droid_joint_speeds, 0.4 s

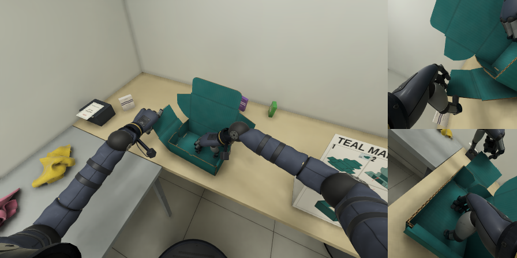R joints 50 25 -70 83 69 -51 -25, 525 -7 17, 1 1 -100, 31 95 1, 59, tips 11 9 123, 20 83 125, 4 82 125, -13 83 121, -27 85 109. L joints 9 32 -17 110 14 -38 -2, 595 231 125, 62 10 -78, -72 49 -50, 28, tips 19 -17 107, 16 -77 108, 6 -43 75, -10 -40 66, -22 -39 60. Torso joints 735. Base. Head 6 49. Camera 123 9 644, 65 7 -75, 10 -99 0

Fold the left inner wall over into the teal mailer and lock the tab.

[0.00, 0.00, 0.00, -0.01, 0.00, 0.00, 0.00, 0.42, 0.000, 0.000, 0.000, 0.000, 0.000, 0.000, 0.000, 0.000, 0.000, 0.000, 0.000, 0.000, 0.000, 0.000, 0.000, 0.21, 0.44, -0.09, -0.20, 0.89, -0.06, -0.02, 0.89, -0.006, -0.011, 0.000, 0.001, 0.013, 0.000, 0.000, 0.000, 0.000, -0.002, 0.000, -0.002, 0.000, 0.000, 0.000, 0.000, 0.000, 0.000, 0.000, 0.00, 0.00]
